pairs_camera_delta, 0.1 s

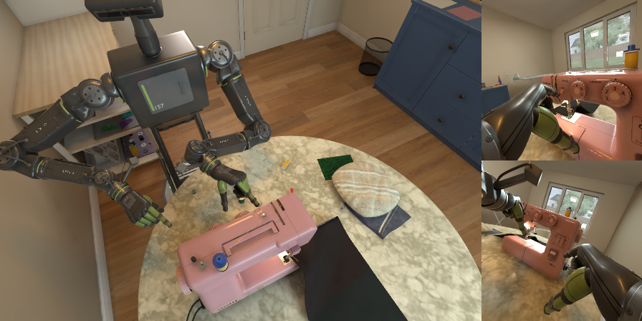R -249 184 785, 65 57 50, 48 21 -85, 72, tips 15 -12 123, 16 106 124, 7 44 74, -10 40 66, -22 39 60. L -2 137 729, 34 93 12, -81 23 55, 72, tips 15 12 123, 15 -106 124, 6 -44 74, -10 -40 66, -21 -39 60. Base. Camera 884, -5 -57 -82

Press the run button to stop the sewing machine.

R: grip=-1 thumb thumb_x=+0 thumb_y=+0 thumb_z=-1 index index_x=+0 index_y=-1 index_z=+0 middle middle_x=+0 middle_y=+0 middle_z=+0 ring ring_x=+0 ring_y=+0 ring_z=+0 little little_x=+0 little_y=+0 little_z=+0 | L: position x=-13 y=-22 z=+16 grip=+1 thumb thumb_x=+0 thumb_y=+0 thumb_z=+0 index index_x=+0 index_y=+0 index_z=+0 middle middle_x=+0 middle_y=+0 middle_z=+0 ring ring_x=+0 ring_y=+0 ring_z=+0 little little_x=+0 little_y=+0 little_z=+0 | base forward=+0 left=+0 turn_left=+0.0
